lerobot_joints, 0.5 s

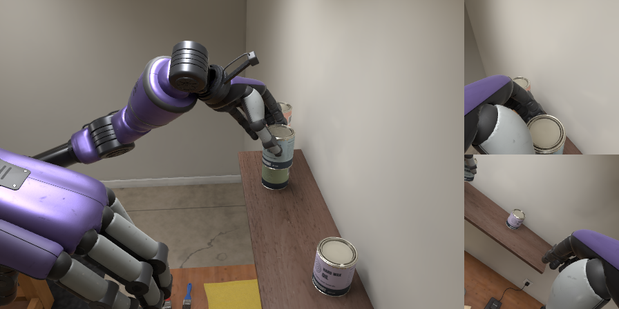R joints 143 38 -89 86 -78 102 -131, 640 -289 282, 0 0 -100, 100 0 0, 168, tips 26 -19 216, 37 182 218, 7 183 219, -22 184 213, -49 181 180. L joints 108 6 -54 51 28 -111 103, 1007 226 205, 53 -18 -83, -30 -95 2, 77, tips 27 -30 218, 37 -133 220, 6 -133 220, -22 -126 213, -48 -130 191. Torso joints 770. Camera 824 -609 684, 6 85 -53, 100 -7 0
{"right_j1.pos": 143.5, "right_j2.pos": 38.0, "right_j3.pos": -88.6, "right_j4.pos": 86.2, "right_j5.pos": -78.4, "right_j6.pos": 101.9, "right_j7.pos": -130.5, "right_grip.pos": 100, "right_thumb_x.pos": 26.3, "right_thumb_y.pos": -18.5, "right_thumb_z.pos": 216.2, "right_index_x.pos": 36.8, "right_index_y.pos": 182.4, "right_index_z.pos": 218.3, "right_middle_x.pos": 7.0, "right_middle_y.pos": 183.1, "right_middle_z.pos": 219.3, "right_ring_x.pos": -21.9, "right_ring_y.pos": 183.8, "right_ring_z.pos": 212.8, "right_little_x.pos": -49.1, "right_little_y.pos": 180.7, "right_little_z.pos": 180.0, "left_j1.pos": 108.3, "left_j2.pos": 6.3, "left_j3.pos": -54.1, "left_j4.pos": 51.4, "left_j5.pos": 28.0, "left_j6.pos": -110.9, "left_j7.pos": 103.4, "left_grip.pos": 46, "left_thumb_x.pos": 27.0, "left_thumb_y.pos": -30.2, "left_thumb_z.pos": 217.7, "left_index_x.pos": 36.7, "left_index_y.pos": -133.2, "left_index_z.pos": 219.6, "left_middle_x.pos": 6.4, "left_middle_y.pos": -133.3, "left_middle_z.pos": 219.6, "left_ring_x.pos": -22.2, "left_ring_y.pos": -126.1, "left_ring_z.pos": 213.0, "left_little_x.pos": -48.5, "left_little_y.pos": -129.5, "left_little_z.pos": 191.1, "t1.pos": 769.8}

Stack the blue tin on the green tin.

{"right_j1.pos": 143.5, "right_j2.pos": 38.0, "right_j3.pos": -88.6, "right_j4.pos": 86.1, "right_j5.pos": -78.4, "right_j6.pos": 101.9, "right_j7.pos": -130.5, "right_grip.pos": 100, "right_thumb_x.pos": 26.1, "right_thumb_y.pos": -18.5, "right_thumb_z.pos": 216.2, "right_index_x.pos": 36.9, "right_index_y.pos": 182.3, "right_index_z.pos": 218.3, "right_middle_x.pos": 6.9, "right_middle_y.pos": 183.1, "right_middle_z.pos": 219.3, "right_ring_x.pos": -22.0, "right_ring_y.pos": 183.8, "right_ring_z.pos": 212.8, "right_little_x.pos": -49.1, "right_little_y.pos": 180.7, "right_little_z.pos": 180.1, "left_j1.pos": 110.8, "left_j2.pos": 2.6, "left_j3.pos": -57.2, "left_j4.pos": 38.5, "left_j5.pos": 21.1, "left_j6.pos": -112.7, "left_j7.pos": 109.7, "left_grip.pos": 37, "left_thumb_x.pos": 29.8, "left_thumb_y.pos": -60.3, "left_thumb_z.pos": 212.5, "left_index_x.pos": 36.0, "left_index_y.pos": -114.4, "left_index_z.pos": 216.5, "left_middle_x.pos": 7.7, "left_middle_y.pos": -122.0, "left_middle_z.pos": 217.3, "left_ring_x.pos": -22.2, "left_ring_y.pos": -126.1, "left_ring_z.pos": 213.0, "left_little_x.pos": -48.4, "left_little_y.pos": -129.3, "left_little_z.pos": 191.1, "t1.pos": 769.8}
